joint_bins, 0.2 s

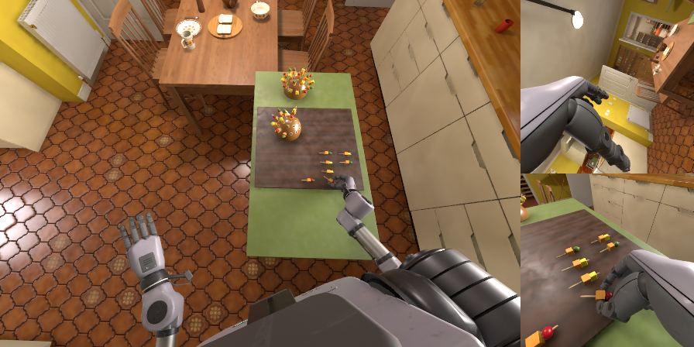R joints -38 25 104 -19 -37 120, 299 -431 24, 49 30 -82, 29 -94 -17, 8, tips 15 29 124, 22 60 125, 5 44 74, -11 40 66, -27 37 59. L joints -49 23 130 -83 -24 71, 331 315 261, 68 42 -61, -73 29 -62, 96, tips 15 12 123, 26 -105 124, 5 -106 125, -16 -106 122, -40 -102 103. Torso joints 636. Base. Camera 209 -19 840, 29 -11 -95, -35 -94 0

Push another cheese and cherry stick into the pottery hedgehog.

128 128 127 128 129 128 9 128 130 128 128 126 128 128 128 128 128 128 128 128 128 128 128 128 128 128 128 128 255 128 128 128 128 128 128 128 128 128 128 128 128 128 128 128 128 128 128 128
